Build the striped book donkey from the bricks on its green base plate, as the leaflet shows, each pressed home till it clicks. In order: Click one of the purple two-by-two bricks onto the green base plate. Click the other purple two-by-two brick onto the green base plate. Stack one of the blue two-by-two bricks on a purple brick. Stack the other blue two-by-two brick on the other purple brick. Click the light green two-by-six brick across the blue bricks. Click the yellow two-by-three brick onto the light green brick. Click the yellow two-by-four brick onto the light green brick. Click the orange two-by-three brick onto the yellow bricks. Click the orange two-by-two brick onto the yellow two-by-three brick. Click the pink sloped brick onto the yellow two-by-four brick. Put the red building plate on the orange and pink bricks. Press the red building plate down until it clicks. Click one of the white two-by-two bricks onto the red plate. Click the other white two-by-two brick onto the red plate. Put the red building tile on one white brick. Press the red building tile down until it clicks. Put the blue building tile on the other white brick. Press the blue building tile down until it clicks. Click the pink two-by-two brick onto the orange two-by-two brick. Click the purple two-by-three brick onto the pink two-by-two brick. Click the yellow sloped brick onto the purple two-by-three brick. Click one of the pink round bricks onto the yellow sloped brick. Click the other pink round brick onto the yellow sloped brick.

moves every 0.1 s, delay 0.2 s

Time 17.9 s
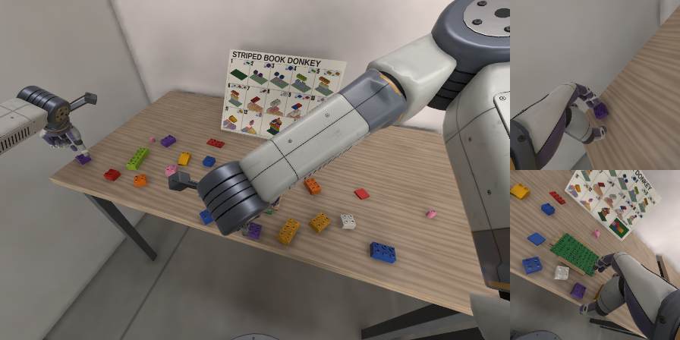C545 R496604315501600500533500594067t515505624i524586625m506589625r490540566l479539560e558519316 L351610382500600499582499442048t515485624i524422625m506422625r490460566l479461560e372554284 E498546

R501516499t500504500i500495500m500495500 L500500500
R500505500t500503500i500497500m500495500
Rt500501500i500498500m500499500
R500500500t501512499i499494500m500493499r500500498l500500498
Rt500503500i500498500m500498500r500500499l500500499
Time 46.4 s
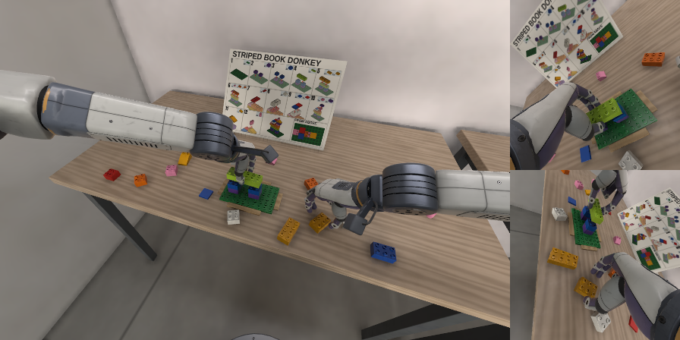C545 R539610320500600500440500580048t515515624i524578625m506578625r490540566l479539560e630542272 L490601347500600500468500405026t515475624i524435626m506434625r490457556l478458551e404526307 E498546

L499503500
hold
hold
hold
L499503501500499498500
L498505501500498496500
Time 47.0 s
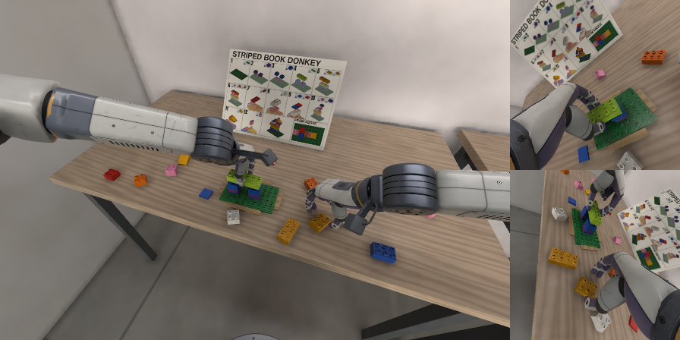C545 R539610320500600500440500580048t515515624i524578625m506578625r490540566l479539560e630542272 L490602347500600500468500405026t515475624i524435626m506434625r490457556l478458551e404527307 E498546

L498506501500498497500
L499506500
L500508500e503503502
L500511500e502503502
L500515500
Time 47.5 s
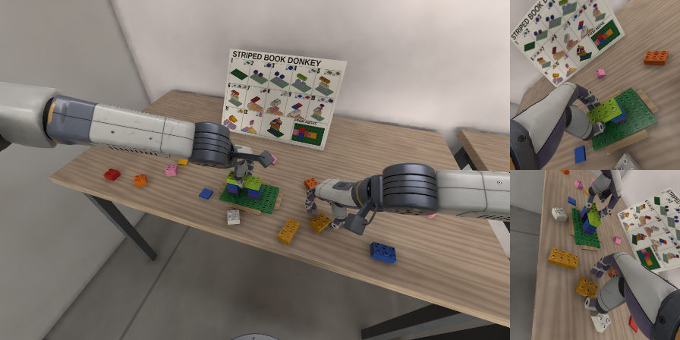C545 R540610320500600500440500580048t515515624i524578625m506578625r490540566l479539560e630542272 L490605347504600500470501404025t515475624i524435625m506434624r490457556l478458551e403530308 E498546

L500518500499500500500
L500517500t503469489i498516495
hold
hold
R501506502t500505500i500495500m500495500 L500507500499500500500t501483496i498508498m500506498
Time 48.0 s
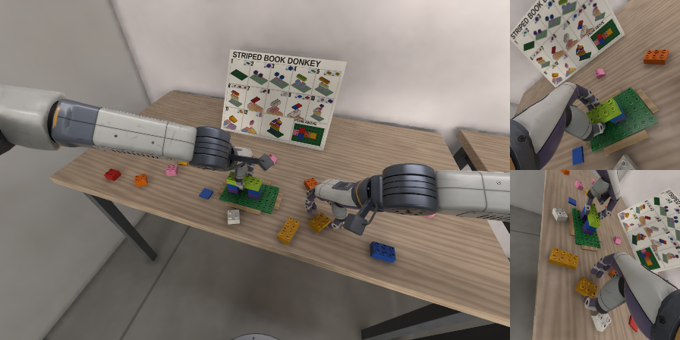C545 R540610320500600500440500580048t515515624i524578625m506578625r490540566l479539560e630542273 L490606348504600501470502405025t515476624i524436625m506435623r490457556l478458551e403531309 E498546

R502512501 L500501500500500500500t501500500i499500500m500501500
R502516501i500495500m500495500 L500500500t500502500i500498500m500498500
R501515500t500504500i500495500m500495500 L500498499t500504500i500496500m500496500
R500509500i500496500m500495500 L498486499t500508500i500488500m500489501r500501502l500501501
Rt500504500i500495500m500495500 L494472499i500488500m500488501r500500504l501503503e493481490
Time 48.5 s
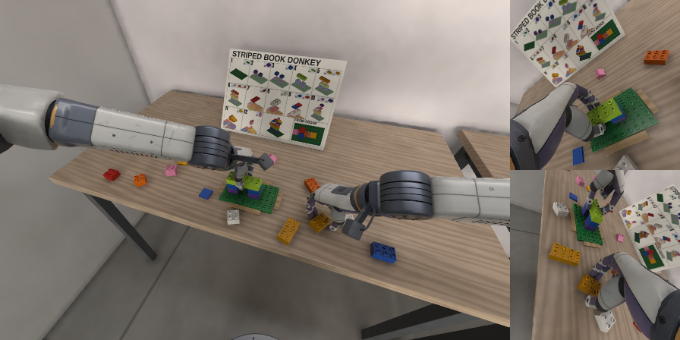C545 R540616320500600500440500580035t515521624i524571625m506571625r490540566l479539560e630544273 L490605347504600501470502405033t515480624i524432625m506431624r490457556l478458551e403530307 E498546

Rt500504500i500496500m500495500 L477467498500500501500t500504500i500492500m500493501r500501504l501502505
Rt500504500i500496500m500495500 L459470495r500502506
Rt500501500i499500500m500499500 L446479493500500501500r500502505l500500502
R498497500t501513497i499495499m500495498r500500499l500500499 L440487493500500501500t500499500r500501504l500500502e452500458
R498483501500502500500t502524493i499490497m500490496r500500497l501500497 L438496492499500502500e454505456
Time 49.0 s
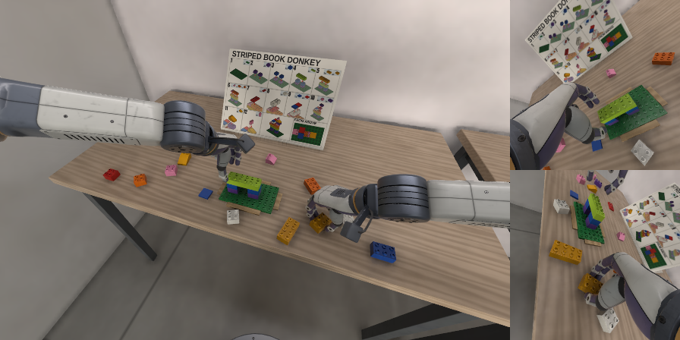C545 R540616320500600500440500580029t515523625i524567625m506566626r490540566l479539560e630545273 L475592346503600501470502404048t515485624i524422625m506422625r490460563l478461556e389524296 E498546

R494467503500505500500t503531489i498485495m499486494 L439500492r500500502l501500502e457512454
R482456510500513500500i498485495r500500497l501501497 L443506492499500502500m500499500e463517457
R468454518500521500500t502530489i498484495m499484493r500500497l501500497 L449512494l500500502e471519462
R455458526500527500500e447457561 L462517497l500500502
R448466530500530499500r500500497l500500498e431456565 L476519498500500501500
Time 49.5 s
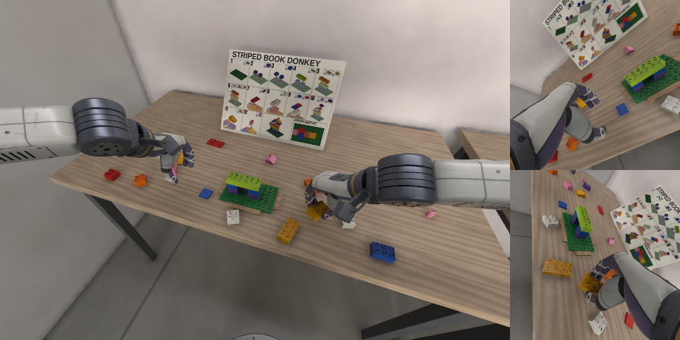C545 R533600324500600500454500589026t516526624i523567625m506566625r490540562l479539555e624536281 L445593342501600500470501405047t515484624i524422625m506422625r490460566l479461558e368530274 E498546

R444474532500532499500e419462561 L489513499
R443482532500533500500r499501497l500501498e414473551
R445492530500533500500e414484541 L500500500
R450502527501531500500e420497531
R465514518501523500500r500501499l500501499e442505520
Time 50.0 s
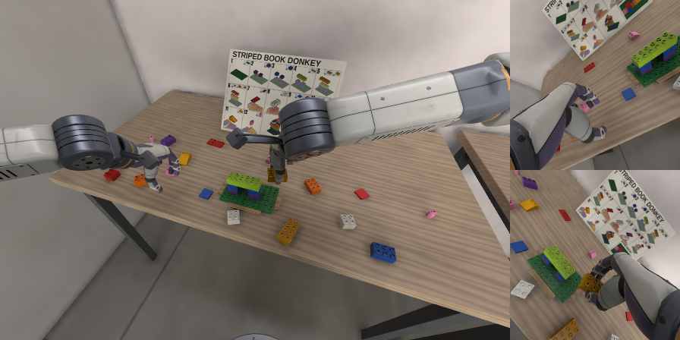C545 R503588341500600499515501599026t515526624i523567625m506566625r490541558l479540552e584519310 L438598341500600500470500405048t515484624i524422625m506422625r490460566l478461560e365534269 E498546

R482521509501512500500
R495520503501505500500
R500513501r500501499l500501499
R500509500
R500506500
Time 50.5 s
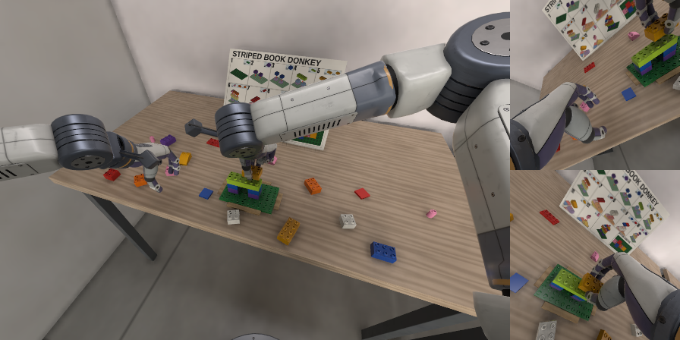C545 R496596345500600500532499595026t515526624i523567625m506566625r490542557l478542551e567523316 L438598341500600500470500405048t515484624i524422625m506422625r490460566l478461560e365534269 E498546

R500504500
hold
R500501500
hold
hold
hold
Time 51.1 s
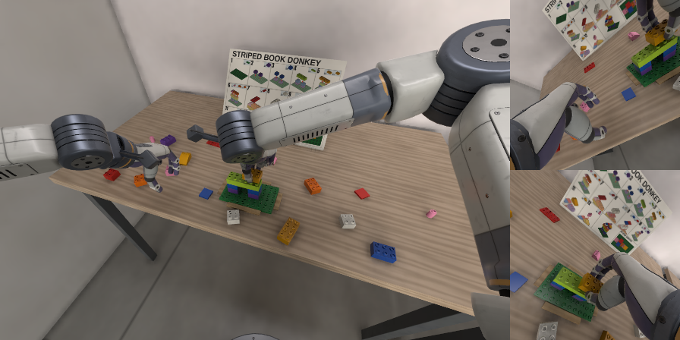C545 R496598345500600501532499595026t515526624i523567625m506566625r490542556l478542551e567524317 L438598341500600500470500405048t515484624i524422625m506422625r490460566l478461560e365534269 E498546

R500501498500498501500
R499502497501497501500
R499503498
R500504500
R500504500
R500505500
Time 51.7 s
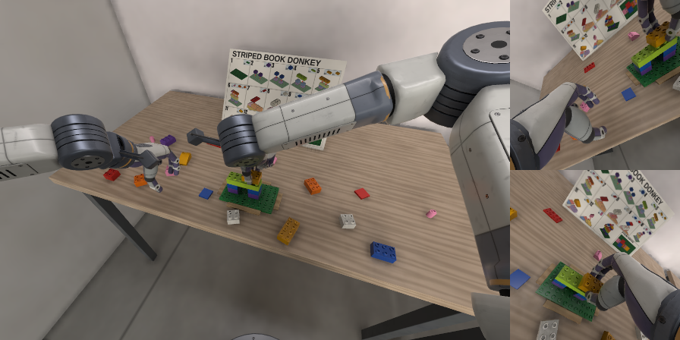C545 R495599345499600502529499596026t515526624i523567625m506566625r490542556l478542551e567524317 L438598341500600500470500405048t515484624i524422625m506422625r490460566l478461560e365534269 E498546

R500507500
R500509500
R500512500
R500515500
R500513500
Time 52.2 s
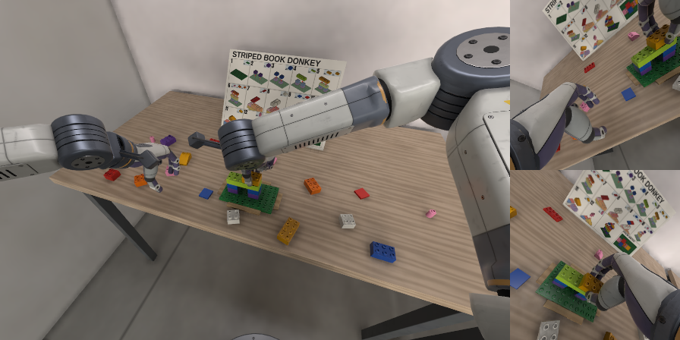C545 R495601345499600502530498595025t515526624i523566625m506566625r490542556l478542551e567526318 L438598341500600501470501405048t515484624i524422625m506422625r490460566l478461560e365534270 E498546

R500512500
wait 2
R500506500t501516496i499492498m500493498
R500501500500500500500t500501500i500500501m500500501e499496499
R500500500t500498500i500502500m500502500
R500498499t500497500i500504500m500504500
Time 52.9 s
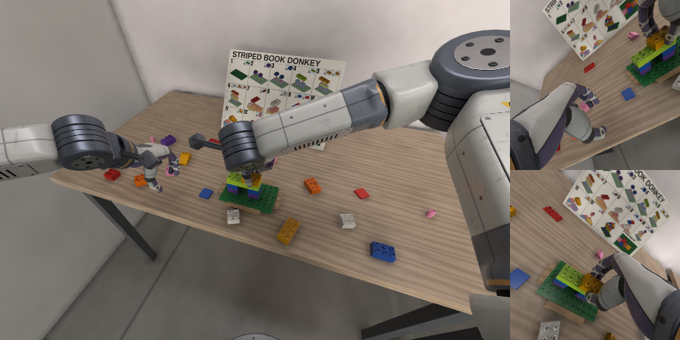C545 R495601345499600502530498595027t515524624i523567625m506566625r490542556l478542551e567526317 L438598341500600500470500405048t515484624i524422625m506422625r490460566l478461560e365534269 E498546

R501486500500497500500t500491500i500511500m500511500r500499502l500499501
R504474501500493500500t500491500i500511500m500511500r500497503l501497503
R511475502500482500500t500494500i500507500m500507500r500499506l500499504
R518483502500472500500t500499500i500501500r500500504l500499503e547494484 L502499499500499500500
R524492503500466500500r500499503l500501504e556501480 L512492497500493500500
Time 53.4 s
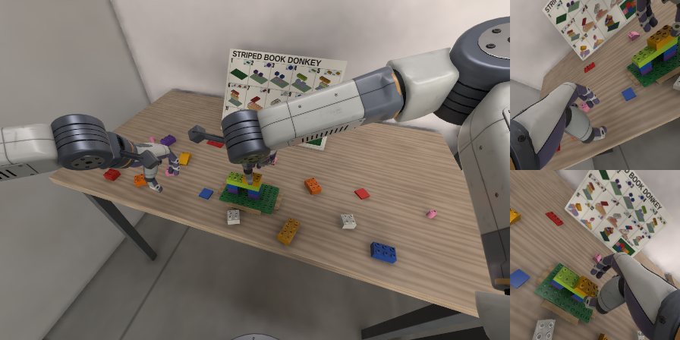C545 R498592345499600502512498599049t515515624i523579625m506578625r490540561l478540554e574522315 L439598341500600500470500404048t515484624i524422625m506422625r490460566l478461560e365534269 E498546

R526495504499464500500r500500502l501499504e557507477 L525484493500486500500
R528498505499463500500r500500502l501499504e556512475 L542484487499480500500
R529501505499464500500r500500502e550514474 L554489484499476501500
R530504504500464500500r500500502e543516474 L561495482500474501500
R529506505500465500500e536518477 L561499482500474500500
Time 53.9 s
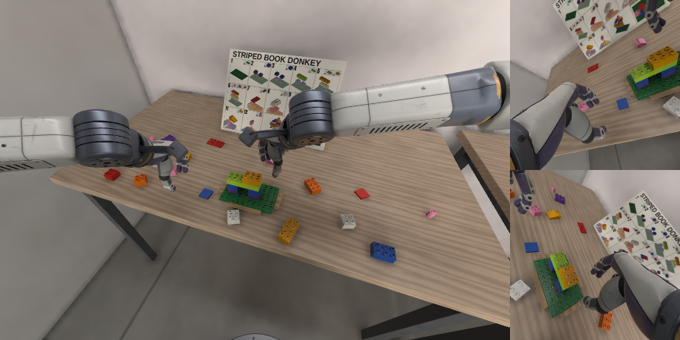C545 R510591347499600501456499590048t515515624i523578625m506578625r490540564l479539559e601525303 L454592336500600500497500400048t515484624i524422625m506422625r490460566l478461560e376525284 E498546

R528506505500466500500e528518481 L559501482500476500500
R526507505500467500500r500500501e522522486 L557502483500477500500
R526509504500467500500e518533491 L557505483500477500500
R528511504500464500500 L561508482500475500500
R529514504500463500500 L563511481500474500500
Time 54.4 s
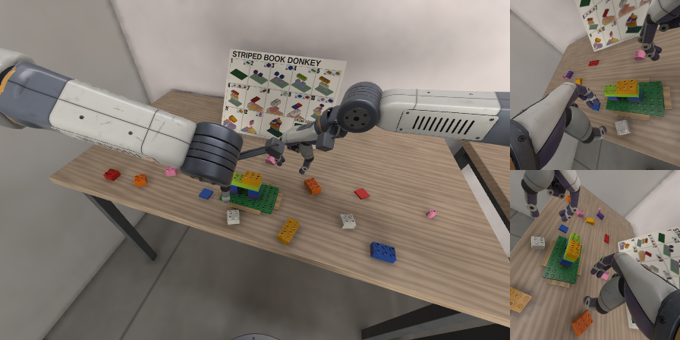C545 R526595349499600500410500543048t515515624i523578625m506578625r490540566l479539560e615537294 L487593326500600500543501410048t515484624i524422625m506422625r490460566l478461560e416516308 E498546

R527516504501463500500 L563514481500474499500e582523514
R525519504501463500500 L558519481500474499500e573544512
R521522504500466500500 L550525484499474500500e559562510
R516524503500472499500 L536529489499480500500e543557505
R510524502500481499500 L518530495e519547503
